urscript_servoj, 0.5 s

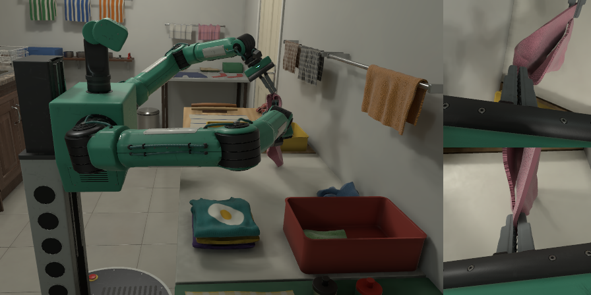R joints 99 23 -98 88 -64 40 -39, 655 87 157, 14 74 -66, 98 -1 20, 3. L joints 124 49 -100 99 -83 68 -43, 668 219 331, 56 -26 -79, -82 0 -58, 2. Torso joints 502. Base. Camera 315 -1192 610, 11 93 -34, 99 -10 3
servoj([1.7293, 0.4067, -1.7049, 1.5386, -1.1210, 0.6950, -0.6851]) # right
rq_move(247) # right
servoj([2.1577, 0.8506, -1.7456, 1.7233, -1.4451, 1.1817, -0.7422]) # left
rq_move(250) # left
set_torso([0.502])
set_base([0.000, 0.000, 0.0000])

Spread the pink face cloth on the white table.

servoj([1.9103, 0.4264, -1.7893, 1.5189, -1.2071, 0.8373, -0.6393]) # right
servoj([2.1153, 0.8047, -1.7452, 1.6378, -1.4306, 1.1700, -0.7856]) # left
rq_move(247) # left
set_torso([0.504])
set_base([0.000, 0.000, 0.0004])
